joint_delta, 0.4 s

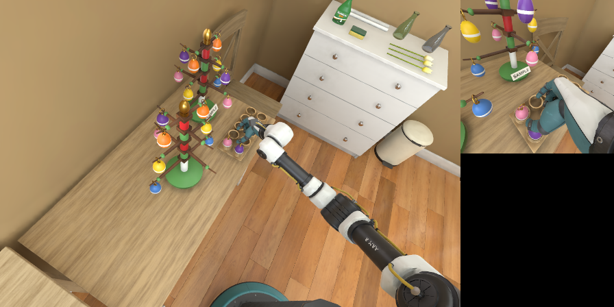R joints 21 42 73 24 -52 65, 558 -580 103, 44 24 -86, 48 -88 0, 34, tips 16 13 124, 15 80 125, 7 43 75, -10 40 66, -21 39 60. Torso joints 338. Base. Camera 411 20 904, 14 -52 -84, -86 -49 16

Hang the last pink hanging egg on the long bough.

R502497488508511482501t500500500m500500500r500501499l499500499 B500500500
